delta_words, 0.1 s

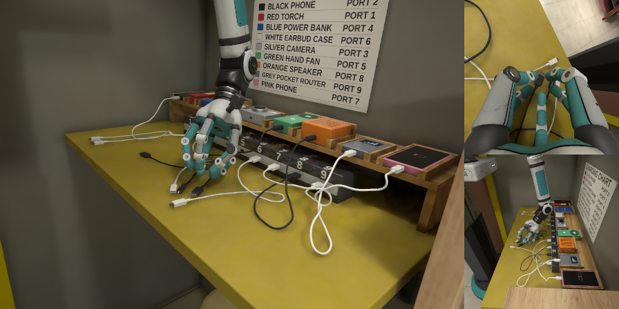R -43 249 608, -24 76 -60, -80 20 57, 33, tips 0 -24 147, 23 -8 147, 14 20 147, -14 20 146, -23 -8 146. Base. Camera 300, 2 34 94, 100 -5 0

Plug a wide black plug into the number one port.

R right 1 down 2 near 2 cw 2t500500500i500500500m500500500r500500500l500500500
